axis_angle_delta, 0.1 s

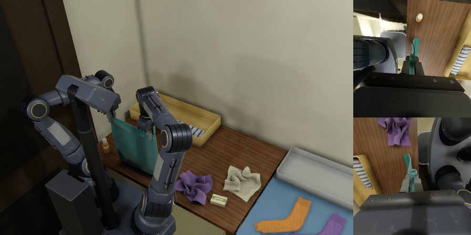R 291 -4 304, 0 0 -100, -100 1 0, 10. L 291 233 304, 0 0 -100, 100 -1 0, 10. Base. Camera -607 -828 1376, 62 47 -63, 57 -82 -5

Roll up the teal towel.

right position: -0.2 -0.1 0.7; rotation: -0.05 -1.00 0.00 0.5; gripper: 0.5
left position: -0.2 0.0 0.7; rotation: -0.05 -1.00 0.00 0.5; gripper: 0.6
base: 0.0 0.0 0.0
